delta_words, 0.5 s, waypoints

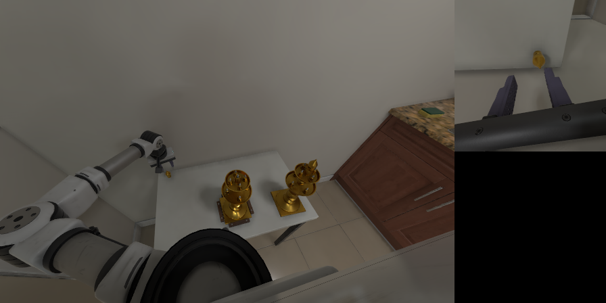R -308 626 461, -7 98 18, -90 1 -44, 42. Base. Head -14 48. Camera 748, 0 74 67, 100 0 0

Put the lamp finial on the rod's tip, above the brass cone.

R left 22 down 38 away 13 tipaway 2 ccw 5 tipleft 1 B500500500
